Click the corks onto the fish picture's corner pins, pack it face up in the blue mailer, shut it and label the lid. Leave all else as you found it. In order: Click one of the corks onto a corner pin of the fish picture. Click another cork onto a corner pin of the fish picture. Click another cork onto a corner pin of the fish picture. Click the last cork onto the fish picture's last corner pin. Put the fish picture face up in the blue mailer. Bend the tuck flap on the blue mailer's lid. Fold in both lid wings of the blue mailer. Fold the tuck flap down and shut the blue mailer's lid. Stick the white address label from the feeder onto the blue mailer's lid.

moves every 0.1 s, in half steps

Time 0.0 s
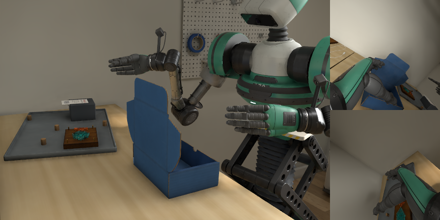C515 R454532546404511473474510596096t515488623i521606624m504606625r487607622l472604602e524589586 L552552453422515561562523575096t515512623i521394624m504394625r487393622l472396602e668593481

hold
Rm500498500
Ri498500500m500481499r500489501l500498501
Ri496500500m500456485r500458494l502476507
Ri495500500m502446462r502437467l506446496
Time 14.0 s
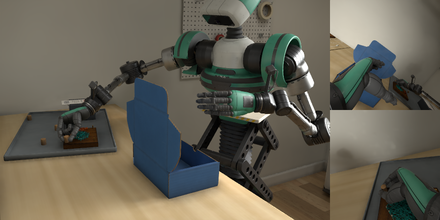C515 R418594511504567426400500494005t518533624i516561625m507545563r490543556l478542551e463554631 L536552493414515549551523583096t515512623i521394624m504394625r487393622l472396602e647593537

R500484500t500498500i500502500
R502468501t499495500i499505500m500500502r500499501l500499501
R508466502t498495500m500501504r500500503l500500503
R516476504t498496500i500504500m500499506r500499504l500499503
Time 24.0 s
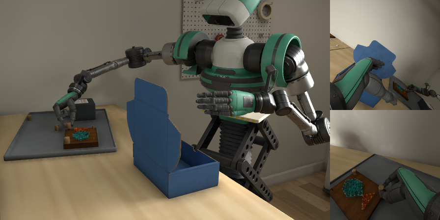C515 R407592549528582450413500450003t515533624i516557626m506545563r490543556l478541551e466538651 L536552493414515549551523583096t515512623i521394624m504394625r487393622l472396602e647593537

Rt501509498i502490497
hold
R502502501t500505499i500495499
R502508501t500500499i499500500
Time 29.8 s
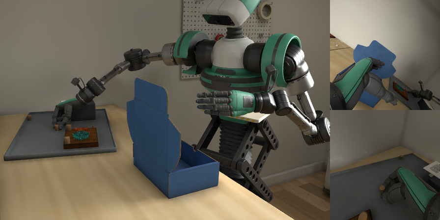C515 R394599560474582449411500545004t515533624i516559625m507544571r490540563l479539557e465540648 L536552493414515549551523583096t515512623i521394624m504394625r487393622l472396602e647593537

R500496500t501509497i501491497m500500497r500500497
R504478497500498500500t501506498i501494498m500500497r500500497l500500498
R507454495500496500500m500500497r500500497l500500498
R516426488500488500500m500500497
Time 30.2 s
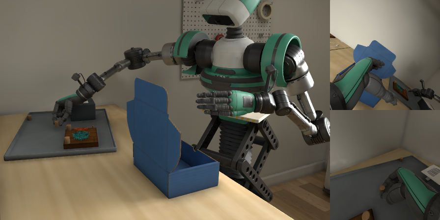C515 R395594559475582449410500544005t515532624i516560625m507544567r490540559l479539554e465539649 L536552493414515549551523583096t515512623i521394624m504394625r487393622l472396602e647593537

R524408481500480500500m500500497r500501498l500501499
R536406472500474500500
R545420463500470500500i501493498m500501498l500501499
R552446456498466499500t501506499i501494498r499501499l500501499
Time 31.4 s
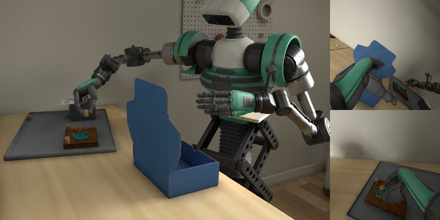C515 R432576530517582445405500470005t515532624i516560625m507545563r490543556l478541551e464537648 L536552493414515549551523583096t515512623i521394624m504394625r487393622l472396602e647593537

R545572459498468499500e493524476
R532572472499476497500t501508498i501493498e494518481
R520552484500482500500t501509497i501491497
R511528492500490500500t501511497i501490497
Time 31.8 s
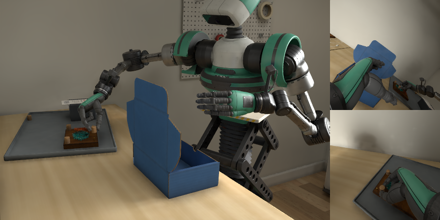C515 R439589524526582449411500454005t515533624i516560625m507545563r490543556l478541551e463541644 L536552493414515549551523583096t515512623i521394624m504394625r487393622l472396602e647593537

Rt501506498i501494498
hold
hold
hold
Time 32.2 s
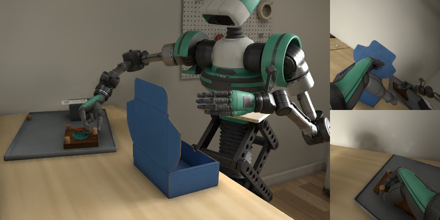C515 R439589524527582449411500454005t515532624i516560625m507545563r490543556l478541551e463541644 L536552493414515549551523583096t515512623i521394624m504394625r487393622l472396602e647593537

R501500489
R503500481
R504500477
R503500479
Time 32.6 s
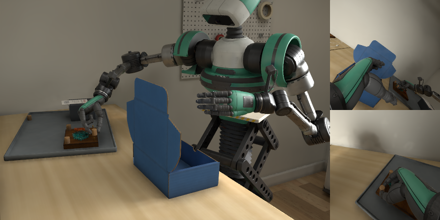C515 R439589520527582449411500454005t515532624i516560625m507545563r490543556l478541551e463543641 L536552493414515549551523583096t515512623i521394624m504394625r487393622l472396602e647593537

R502502483
R500502491
R501504498
R502508501
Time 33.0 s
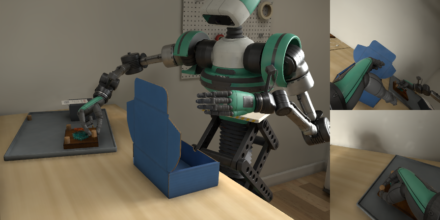C515 R439590519527582449411500454005t515532624i516560625m507545563r490543556l478541551e462544639 L536552493414515549551523583096t515512623i521394624m504394625r487393622l472396602e647593537

R502510501
R500510500
hold
Rt500506499
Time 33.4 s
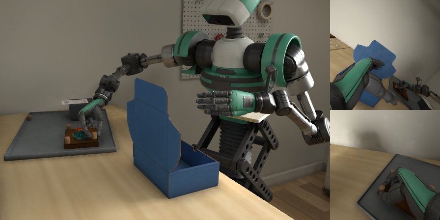C515 R439592519527582449411500454005t516532624i516560625m507545563r490543556l478541551e462545639 L536552493414515549551523583096t515512623i521394624m504394625r487393622l472396602e647593537

hold
hold
hold
R500506500t500505499i500495499
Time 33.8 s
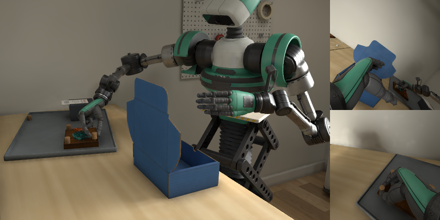C515 R439592519527582449411500454005t515532624i516560625m507545563r490543556l478541551e462545639 L536552493414515549551523583096t515512623i521394624m504394625r487393622l472396602e647593537

R500510500t500502500i500498500
R500508500t500499500i500501500
R500500500t500499500
R500486500t500498500i500502500
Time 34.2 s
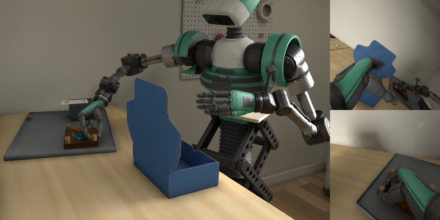C515 R439593519527582449411500454008t515530624i516561625m507545563r490543556l478541551e462545639 L536552493414515549551523583096t515512623i521394624m504394625r487393622l472396602e647593537

R502472501t500498500i500502500
R510470503t500497500i500503500
R517478507t500497500i500503500m500499504r500498504l500499503
R521488507i499503500r500499504
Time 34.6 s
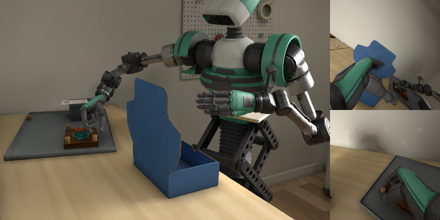C515 R441588519527582449411500454012t515528624i516564625m507544564r490542557l478541552e462544640 L536552493414515549551523583096t515512623i521394624m504394625r487393622l472396602e647593537

R523496508m500498505r500497504
R515508506m500500506r500499505l501498503
R507518504i500501500r500499505l501498503
R502524501m499501504r500501503l501499503
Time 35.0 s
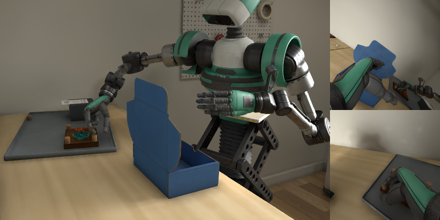C515 R444589521526582449411500454013t515527624i515567625m507543571r490540564l479539557e463543642 L536552493414515549551523583096t515512623i521394624m504394625r487393622l472396602e647593537

R502528501r500500502
R504536502m500500502l500500501
R504544500l500500501
R504544500i498502502m500500501
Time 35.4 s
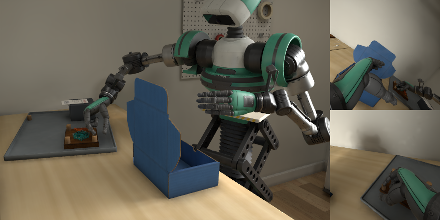C515 R444590521524581446411497454012t515527624i517565624m507543574r490540566l479538559e463544642 L537552493414515549551523583096t515512623i521394624m504394625r487393622l472396602e647593537

Ri497504502l500501501
hold
Ri497505502
R506540501t500497500i496509502
R504522500i496511502
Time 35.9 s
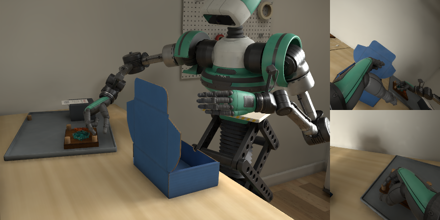C515 R444590521524581446411496454014t515525624i516565625m506543574r490540566l479539559e463544642 L537552493414515549551523583096t515512623i521394624m504394625r487393622l472396602e647593537

R500498500508502493500t500497500i495511502
R487470507506510494500i496511501
R474444518504518497500
R467428530501526498500i500499499
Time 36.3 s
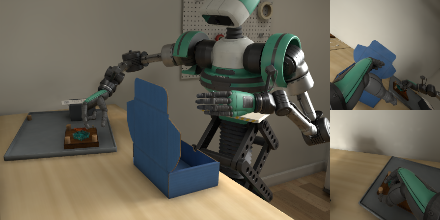C515 R441584522523582447408500460022t515523624i513576626m506544574r490540566l479539559e463542643 L536552493414515549551523583096t515512623i521394624m504394625r487393622l472396602e647593537

R463432539500534500500i501495499
R457444540500538500500i501495499
R452454542500538500500
R445466545500538500500
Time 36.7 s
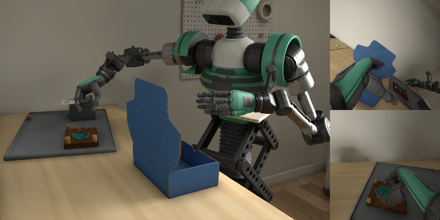C515 R430571532506582442401500489020t515523624i515572625m506543574r490540566l479539559e464537647 L536552493414515549551523583096t515512623i521394624m504394625r487393622l472396602e647593537

R442476551500536500500
R438486555502536501500
R437496557503538499500
R434500557500538500500
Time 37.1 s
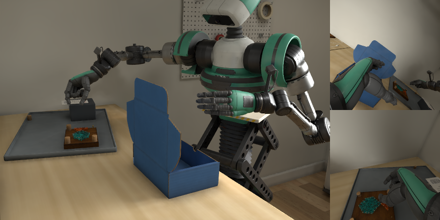C515 R417568544491582443401500516020t515523624i515571625m506543574r490540566l479539559e465535650 L536552493414515549551523583096t515512623i521394624m504394625r487393622l472396602e647593537

R432500556500538500500
R432500556500538500500
R434500557502538501500e498494499
R434502557502536501500
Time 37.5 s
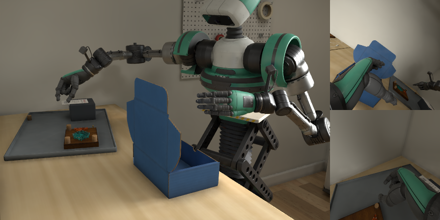C515 R402568556476582448409500542020t515523624i515571625m506543574r490540566l479539559e465534651 L536552493414515549551523583096t515512623i521394624m504394625r487393622l472396602e647593537

R434500557500538500500
R435500556500538500500
R433500555502538501500
R433500555502538501500
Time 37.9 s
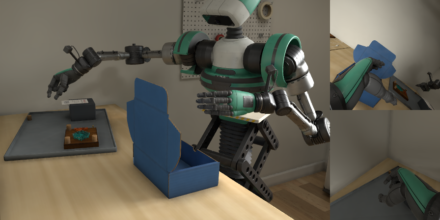C515 R387568568463582457424500565020t515523624i515571625m506543574r490540566l479539559e464535649 L536552493414515549551523583096t515512623i521394624m504394625r487393622l472396602e647593537

R433502555500538500500
R437512552500536500500
R441522550502538501500
R445534545502538501500
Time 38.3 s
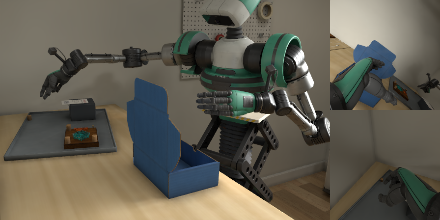C515 R375571578454582467442500581019t515523624i515571625m506543574r490540566l479539559e462538643 L536552493414515549551523583096t515512623i521394624m504394625r487393622l472396602e647593537

R450546541501538503500
R455558537499538502500
R458564534500536500500e490522444
R465556526502530501500
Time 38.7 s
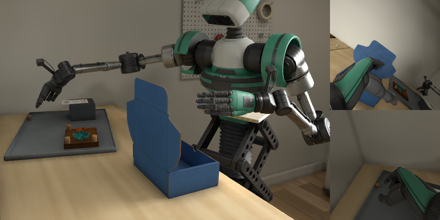C515 R363584588446582482468500595019t515523624i515571625m506543574r490540566l479539559e460543632 L536552493414515549551523583096t515512623i521394624m504394625r487393622l472396602e647593537

R473540520502524501500
R487524511
hold
hold
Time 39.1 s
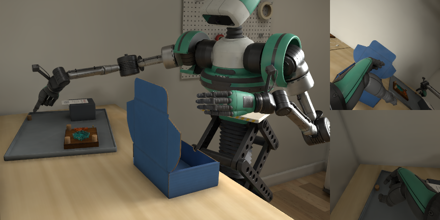C515 R361588590445582486476500597019t515523624i515571625m506543574r490540566l479539559e459545626 L536552493414515549551523583096t515512623i521394624m504394625r487393622l472396602e647593537

hold
R487508502
R472520505500502500500
R462530507
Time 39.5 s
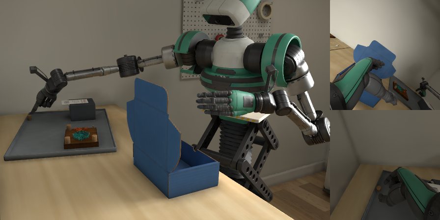C515 R357591591445582487477500597019t515523624i515571625m506543574r490540566l479539559e459546623 L536552493414515549551523583096t515512623i521394624m504394625r487393622l472396602e647593537

R461534508499500502500t500503500i500497500
R474536506t501508500i501492500
R487534502t500512500i501488500
R497520501t500502500i500497500
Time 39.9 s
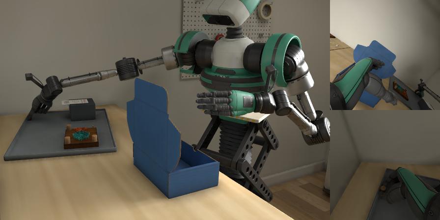C515 R352598592444582486476500597006t515532625i515563626m506543574r490540566l479539559e459548615 L536552493414515549551523583096t515512623i521394624m504394625r487393622l472396602e647593537

Rt501507498i501493498m500500499r500500499l500500499
R500500500t501513496i502488496m500500497r500500497l500500497
Rt502518494i503483494l501500497
Rt501516495m500500497r500500497
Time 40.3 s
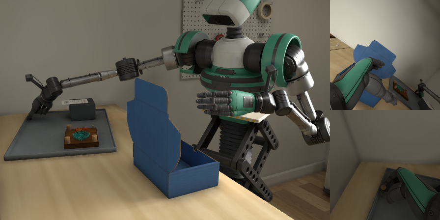C515 R352598592444582486476500597003t515534624i516560625m506544571r490540563l479539557e459548614 L536552493414515549551523583096t515512623i521394624m504394625r487393622l472396602e647593537

Ri502485495m500500497r500500497l501501498
R502496501m500500497l500500498
R504478500t502515495m500500497r500500497l500500498
R511458497500498500500m500500497l500500498
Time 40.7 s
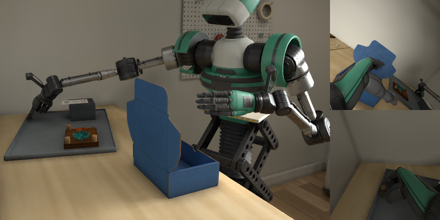C515 R353595592444582486476500597003t515534624i516560625m506544568r490540560l479540554e459548616 L536552493414515549551523583096t515512623i521394624m504394625r487393622l472396602e647593537

R524432490500492500500m500500497r500501497l500501498
R541416484500486500500
R556414481500484500500m500500497l500501498e503468577
R565420477498482499500r500501499
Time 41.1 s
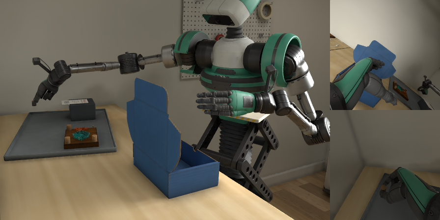C515 R360581589445581482469500595003t515534624i516560625m506544565r490541557l478541552e459543629 L536552493414515549551523583096t515512623i521394624m504394625r487393622l472396602e647593537

R576438469499480497500
R588458464501478498500m500501499r499501499l500501499
R595478461500478500500
R597492460500480500500
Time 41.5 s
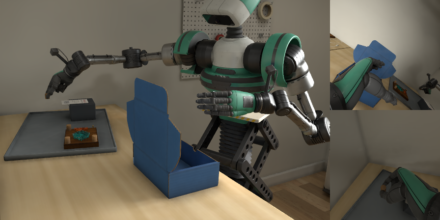C515 R381571580448581473453499588004t515534624i516560625m507545563r490542556l478542551e462538642 L536552493414515549551523583096t515512623i521394624m504394625r487393622l472396602e647593537

R599500461499480497500r500502499
R600502459499480497500
R600500459501478498500
R600502459501478498500
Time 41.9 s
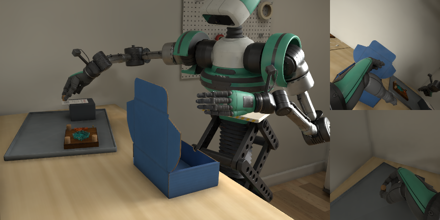C515 R402571572453582466441499581004t515534624i516560625m507545563r490543555l478542551e464536648 L536552493414515549551523583096t515512623i521394624m504394625r487393622l472396602e647593537

R600502459499480497500
R597506460499480497500
R595520461500478500500e500498500
R589538462500478500500
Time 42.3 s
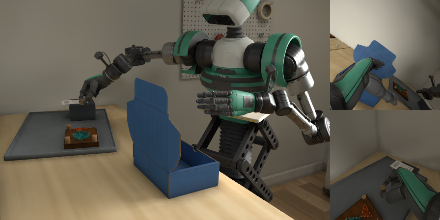C515 R422574563459582460429499571004t515534624i516560625m507545563r490543555l478542551e465536649 L536552493414515549551523583096t515512623i521394624m504394625r487393622l472396602e647593537

R577558467499480497500
R566572472499480497500
R550562480498484499500
R535544487500488500500
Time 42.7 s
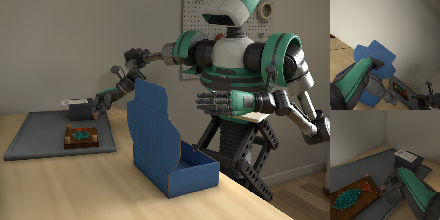C515 R434586558464582455422500562004t515534624i516560625m507545563r490543555l478542551e465540648 L536552493414515549551523583096t515512623i521394624m504394625r487393622l472396602e647593537

R517524494
hold
R500500500
hold
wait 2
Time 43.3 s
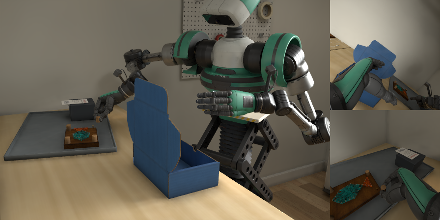C515 R437589557465582454420500560004t515534624i516560625m507545563r490543555l478542551e465541647 L536552493414515549551523583096t515512623i521394624m504394625r487393622l472396602e647593537

R491500491
R485500482
R482500479
R483500481
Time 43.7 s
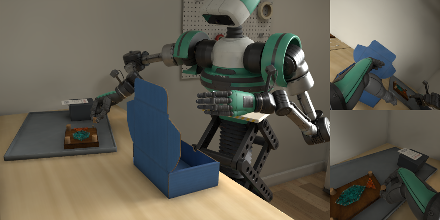C515 R434589554466582454420500560004t515534624i516560625m507545563r490543555l478542551e464543645 L536552493414515549551523583096t515512623i521394624m504394625r487393622l472396602e647593537

R488502489t503515495
R495502493
R497504496
R498508499
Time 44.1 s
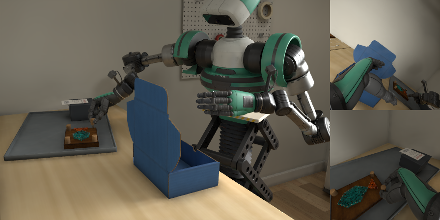C515 R432590553465582454420500560004t516534624i516560625m507545563r490543555l478542551e464544643 L536552493414515549551523583096t515512623i521394624m504394625r487393622l472396602e647593537

R500512500
R500512500
hold
hold
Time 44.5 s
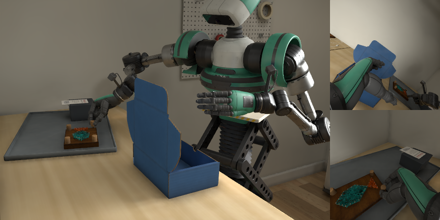C515 R432592553465582454420500560004t516534624i516560625m507545563r490543555l478542551e464545643 L536552493414515549551523583096t515512623i521394624m504394625r487393622l472396602e647593537

hold
R502506501t501511496i501489496
R502510501t500504499i500496499
R500508500t500499500i500501500
R500500500t500499500i500501500
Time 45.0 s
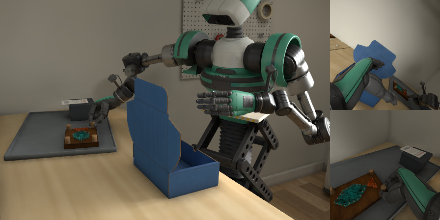C515 R432593553465582454420500560005t516533624i515562625m507545563r490543555l478542551e464545643 L536552493414515549551523583096t515512623i521394624m504394625r487393622l472396602e647593537

R500486500t500498500i500501500
R501470498t500498500i500502500
R507470495t500497500i500503500
R515478494t500497500m500500502r500499501l500499501
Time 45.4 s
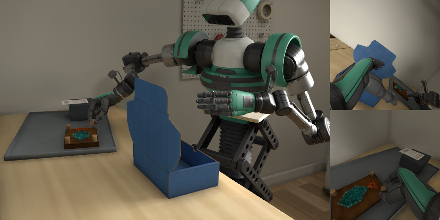C515 R433589552465582454420500560009t516530624i515564625m507545563r490543555l478542551e464544643 L536552493414515549551523583096t515512623i521394624m504394625r487393622l472396602e647593537

R519488490t500497500i500502500r500499502l501497503
R520496488t500497500i500502500m500498507r500498506l500499504
R514508492m500497505r500499504l501498504
R506518497m500500503r500499507l501499505
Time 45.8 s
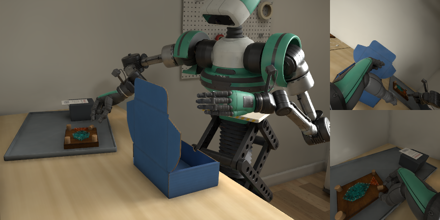C515 R436588550465582454420500560013t515527624i515567625m507543569r490541560l478540555e463546641 L536552493414515549551523583096t515512623i521394624m504394625r487393622l472396602e647593537

R503524499m500500502r500499505e498500499
R500526500m500500502r500499503l500501503
R499524502m500500502r500500502l500500502
R502526501m500500502r500500501
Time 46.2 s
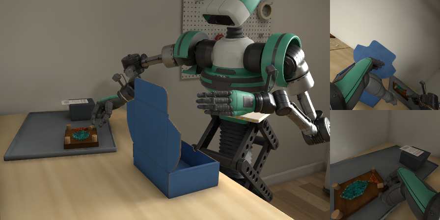C515 R436592550465581454420499560013t515527624i516566625m507543571r490540565l479539559e463546640 L536552493414515549551523583096t515512623i521394624m504394625r487393622l472396602e647593537

R501526498i499501501m500500502
Rm500500502
hold
Rm500501502
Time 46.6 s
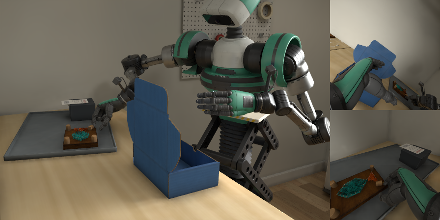C515 R437595550465582455420499560013t515526624i515567625m507543573r490540566l479539560e463547640 L536552493414515549551523583096t515512623i521394624m504394625r487393622l472396602e647593537

hold
R498498499t500498500i500502500
R497488501
R495476504i500502500
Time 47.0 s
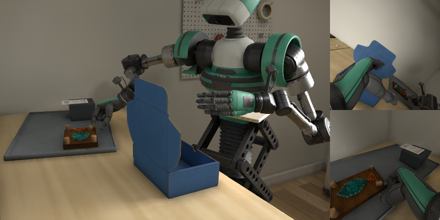C515 R437594550465582454420500560016t515525624i515569626m507543574r490540566l479539560e463547640 L536552493414515549551523583096t515512623i521394624m504394625r487393622l472396602e647593537

R494468506i500502500
R494464506i500501500
R495466504i500499500
R498474504i500499500
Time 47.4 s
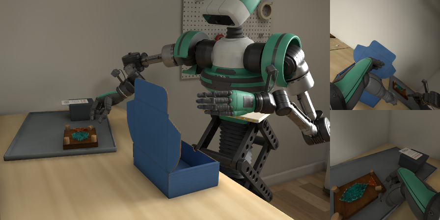C515 R435587552465582454420500560017t515525624i515570626m507543574r490540566l479539560e463544642 L536552493414515549551523583096t515512623i521394624m504394625r487393622l472396602e647593537

R499486502
hold
hold
R498478499506498497500t500499501i500501500
